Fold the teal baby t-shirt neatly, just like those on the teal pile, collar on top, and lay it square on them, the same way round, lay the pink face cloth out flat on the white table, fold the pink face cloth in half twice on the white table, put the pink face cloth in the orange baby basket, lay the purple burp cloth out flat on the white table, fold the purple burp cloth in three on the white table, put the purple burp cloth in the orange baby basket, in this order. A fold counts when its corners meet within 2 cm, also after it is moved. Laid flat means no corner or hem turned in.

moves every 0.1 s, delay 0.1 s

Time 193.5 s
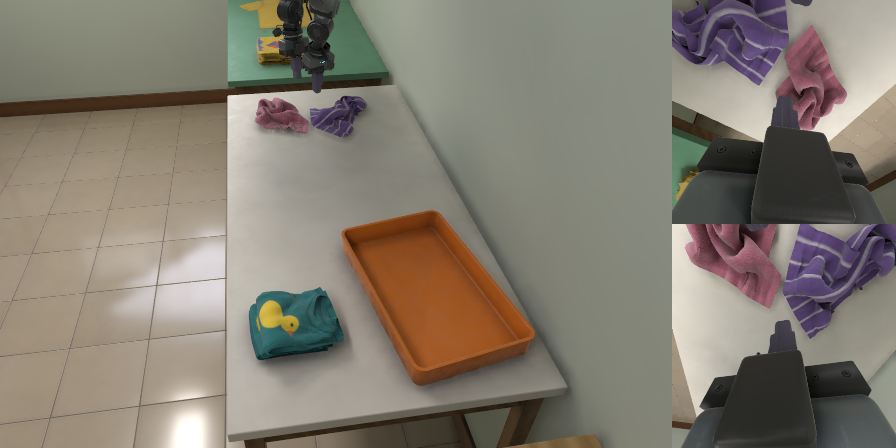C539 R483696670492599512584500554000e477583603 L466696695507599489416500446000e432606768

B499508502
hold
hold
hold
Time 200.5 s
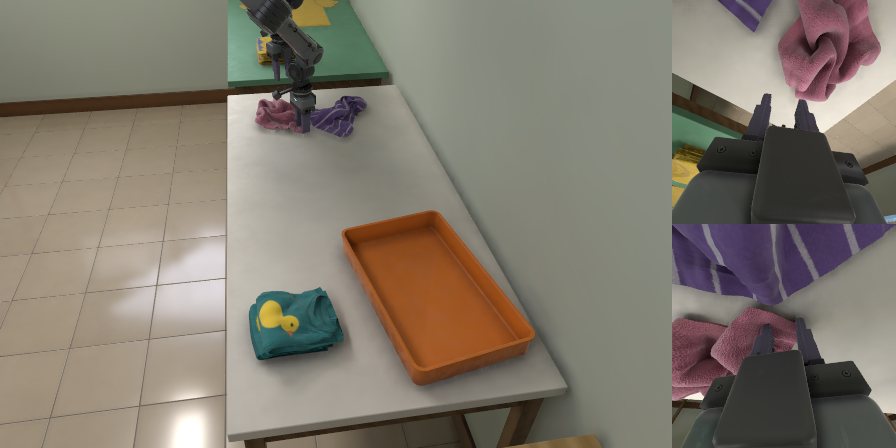C539 R472733668500600500550500413030e456614614 L452704710500600500417500444036e426608774

R500502499500500500497
hold
hold
hold
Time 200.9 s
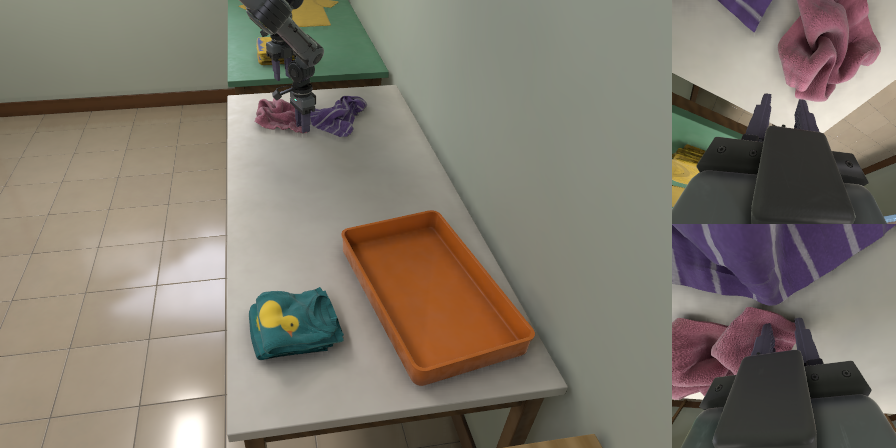C539 R472733668499600500550500413031e456614614 L452704710500600500417500444036e426608774

hold
R500502499500500499497
hold
R500502499500500500497 L499500500
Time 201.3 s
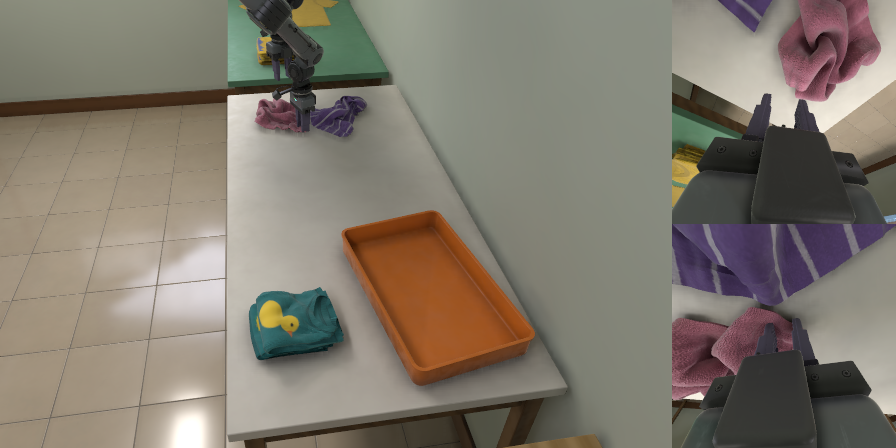C539 R472733668500600500550500413025e456614614 L452704710500600500417500444036e426608774

hold
R499502499499500500497
hold
R500502499500500500497
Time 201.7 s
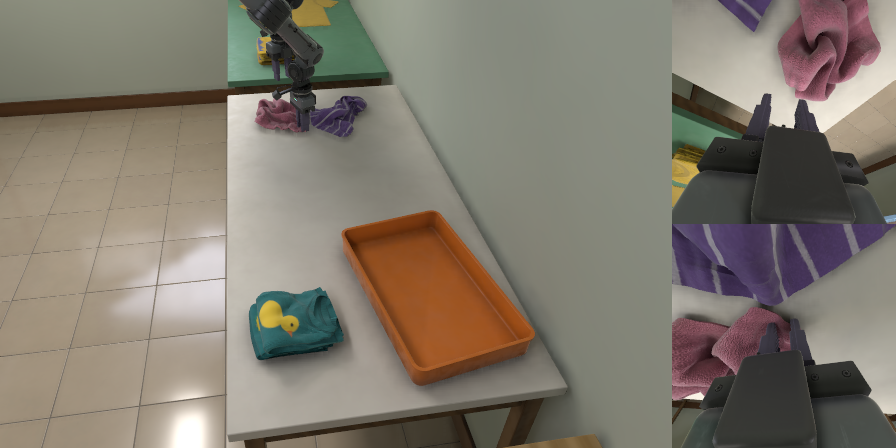C539 R472733668500600500550500413019e456614614 L452704710500600500417500444036e426608774

hold
R500502499500500500497
hold
R499502499499500500497
